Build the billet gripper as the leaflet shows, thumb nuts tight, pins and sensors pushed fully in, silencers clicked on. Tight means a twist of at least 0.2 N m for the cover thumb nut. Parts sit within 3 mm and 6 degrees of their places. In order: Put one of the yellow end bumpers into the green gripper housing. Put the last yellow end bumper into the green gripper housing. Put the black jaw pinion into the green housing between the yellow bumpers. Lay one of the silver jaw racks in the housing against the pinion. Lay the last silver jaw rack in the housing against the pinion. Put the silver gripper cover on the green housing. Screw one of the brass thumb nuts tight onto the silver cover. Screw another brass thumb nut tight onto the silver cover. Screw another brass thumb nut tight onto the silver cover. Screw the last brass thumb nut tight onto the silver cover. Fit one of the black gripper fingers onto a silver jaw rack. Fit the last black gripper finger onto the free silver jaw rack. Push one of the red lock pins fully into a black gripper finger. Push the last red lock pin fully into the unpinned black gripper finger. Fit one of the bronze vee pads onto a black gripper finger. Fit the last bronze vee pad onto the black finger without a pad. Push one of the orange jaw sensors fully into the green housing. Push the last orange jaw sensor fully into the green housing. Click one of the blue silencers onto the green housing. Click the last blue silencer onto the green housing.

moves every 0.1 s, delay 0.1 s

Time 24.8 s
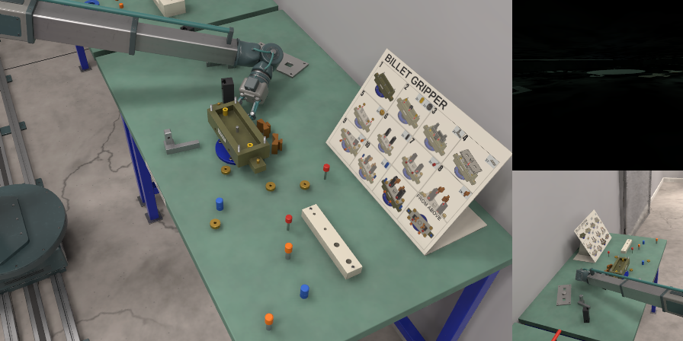C546 R488752536460537416590500457034e487725582

hold
hold
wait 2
R500500500500500500490
hold
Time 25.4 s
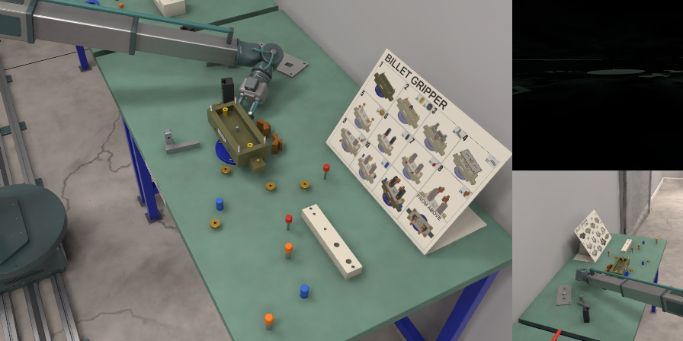C546 R489752536460537416590500457021e487725582

hold
hold
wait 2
R502499504
R504498508
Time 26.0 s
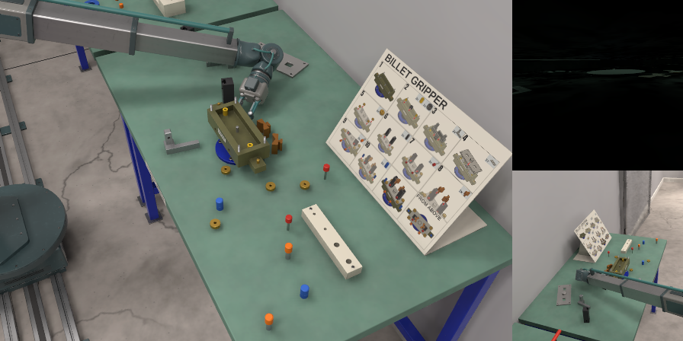C546 R489752536460537416590500457021e487725582

R507496514
R509495518
R512495521500498500500
R517496522500495500500
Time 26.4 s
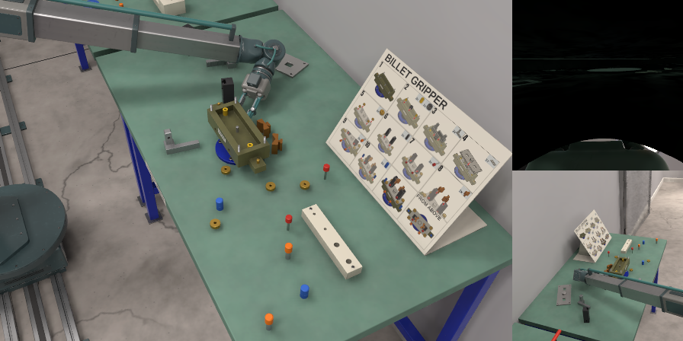C546 R490751539460537416590500457021e489724586

R522497523500490500500
R526499523500487500500
R524502519500487500500
R518504514500490500500
